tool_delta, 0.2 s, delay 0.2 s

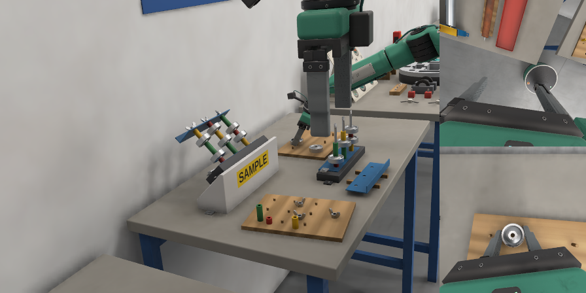R 230 582 1700, -45 88 14, 30 0 96, 47. L 121 158 556, 0 100 0, 43 0 90, 110. Base. Camera 611, -3 32 95, 99 10 0

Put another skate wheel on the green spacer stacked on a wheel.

R517497462500500500490 L500500500500500500500 B500500500
